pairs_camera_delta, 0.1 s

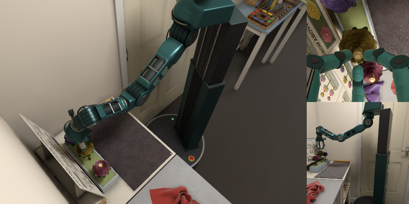R -315 181 1077, -5 58 82, 99 10 -1, 21, tips 0 -19 153, 16 9 152, -16 9 153. Base. Camera 1249, 5 -58 -81

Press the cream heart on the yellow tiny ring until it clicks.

position x=+0 y=+0 z=+0 rotation rx=+0.0 ry=+0.1 rz=+0.0 grip=-2 thumb thumb_x=+0 thumb_y=+2 thumb_z=+0 index index_x=-1 index_y=-1 index_z=+0 middle middle_x=+2 middle_y=-1 middle_z=+0
